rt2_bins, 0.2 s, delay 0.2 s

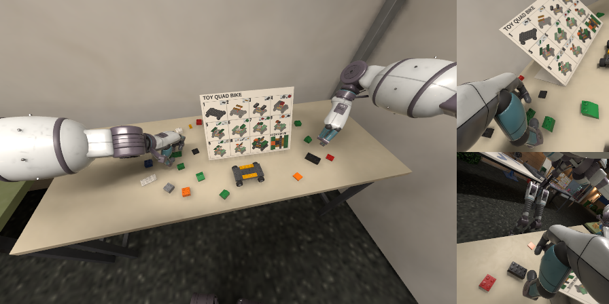R 723 -356 127, 0 -1 -100, -85 53 -1, 26, tips 24 26 133, 25 90 135, 9 55 93. L 606 281 76, 9 2 -100, -97 23 -8, 26, tips 24 -26 133, 25 -90 135, 9 -55 93. Base. Head 6 51. Camera 218 8 606, 63 7 -77, 11 -99 0

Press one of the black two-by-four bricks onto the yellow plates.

0 128 128 128 128 128 128 200 128 128 128 128 128 128 128 128 128 146 162 128 128 130 111 200 128 128 128 128 128 128 128 128 128 128 128 128 128 128
